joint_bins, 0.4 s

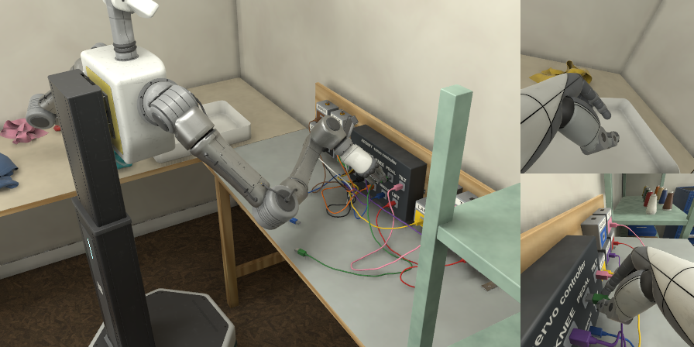R joints 23 39 -28 102 -7 -104 138, 655 -454 957, 60 -13 -79, -19 -98 2, 1, tips 16 38 134, 18 61 135, 7 49 68, -11 46 60. L joints -40 46 -13 140 -37 -57 151, 381 421 981, 83 -22 -51, -26 -97 0, 13, tips 15 -30 134, 16 -71 135, 7 -47 80, -11 -43 71. Torso joints 791. Base. Camera -466 -1555 1916, 45 73 -52, 84 -54 -4

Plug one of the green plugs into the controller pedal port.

130 127 128 124 128 130 128 0 128 128 128 128 128 128 128 128 128 128 128 128 129 128 128 128 128 127 128 32 128 128 128 128 128 128 128 128 128 128 128 128 128 128 128 128
